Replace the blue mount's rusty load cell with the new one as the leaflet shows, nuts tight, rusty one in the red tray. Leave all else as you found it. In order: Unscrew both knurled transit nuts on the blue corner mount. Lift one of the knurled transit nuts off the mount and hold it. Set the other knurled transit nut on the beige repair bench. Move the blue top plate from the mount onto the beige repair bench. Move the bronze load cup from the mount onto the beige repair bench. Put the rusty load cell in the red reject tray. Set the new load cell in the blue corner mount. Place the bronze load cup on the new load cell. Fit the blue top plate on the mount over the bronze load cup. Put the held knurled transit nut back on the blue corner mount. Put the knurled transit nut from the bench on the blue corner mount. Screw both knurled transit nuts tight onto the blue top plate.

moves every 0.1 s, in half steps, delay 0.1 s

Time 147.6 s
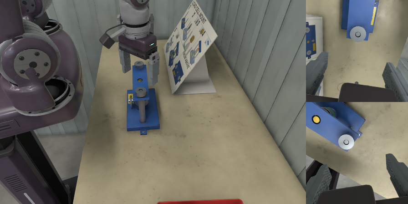C542 R489593385500600500578500437094e456480361 L483594440500600500400500497094e437484437

hold
hold
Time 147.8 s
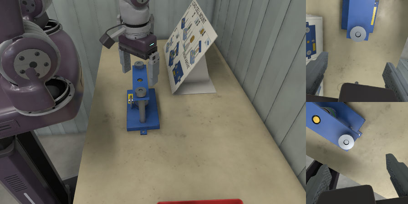C542 R489593385500600500578500437094e456480361 L483594440500600500400500497094e437484437

done
